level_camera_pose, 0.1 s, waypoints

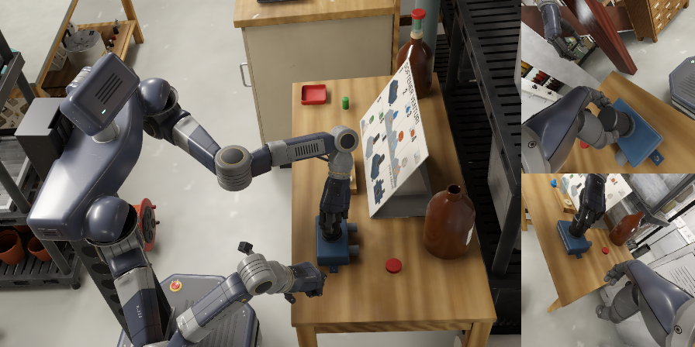R -60 1282 770, 0 100 0, 83 0 55, 49, tips 15 15 124, 24 79 126, 6 79 125, -10 40 66, -22 39 60. L 24 1341 1029, 0 100 0, 32 0 95, 41, tips 14 -18 124, 24 -74 125, 7 -75 125, -10 -40 62, -21 -39 56. Base. Camera 1462, -9 74 67, 99 13 0
R485821442500600500583500555049t500500500i500500500m500500500r500500500l500500500 L506835507500600500532500595041t500500500i500500500m500500500r500500500l500500500 B500500500

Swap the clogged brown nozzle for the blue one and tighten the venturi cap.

R485821442501600500583500555050l500501500 L506835507500600500447500585027t505463488i498521495m499520493r500500496l501500499 B500499499
